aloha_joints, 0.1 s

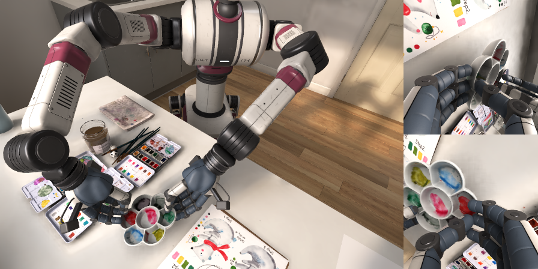R joints 146 24 11 51 4 -70 74, 780 -326 67, 1 42 -91, -3 -91 -42, 0, tips 0 -5 143, 23 5 144, 0 8 146, -23 -1 143. L joints 134 -9 52 52 -27 -30 143, 783 -200 69, 24 -63 -74, 26 -69 68, 2, tips 0 14 144, 23 -7 146, 0 -6 145, -23 -8 147. Torso joints 48. Camera 1052 -182 567, -72 11 -68, 10 99 5
[2.345, -0.162, 0.905, 0.912, -0.473, -0.530, 2.492, 0.02, 0.000, 0.014, 0.144, 0.023, -0.007, 0.146, 0.000, -0.006, 0.145, -0.023, -0.008, 0.147, 2.552, 0.417, 0.199, 0.892, 0.071, -1.214, 1.294, 0.00, 0.000, -0.005, 0.143, 0.023, 0.005, 0.144, 0.000, 0.008, 0.146, -0.023, -0.001, 0.143, 0.048]

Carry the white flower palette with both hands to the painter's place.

[2.343, -0.154, 0.910, 0.921, -0.471, -0.523, 2.486, 0.00, 0.000, -0.003, 0.136, 0.023, 0.000, 0.143, 0.000, 0.001, 0.143, -0.023, 0.002, 0.142, 2.552, 0.416, 0.199, 0.897, 0.071, -1.213, 1.295, 0.00, 0.000, -0.002, 0.141, 0.023, 0.007, 0.145, 0.000, 0.004, 0.144, -0.023, 0.000, 0.145, 0.048]
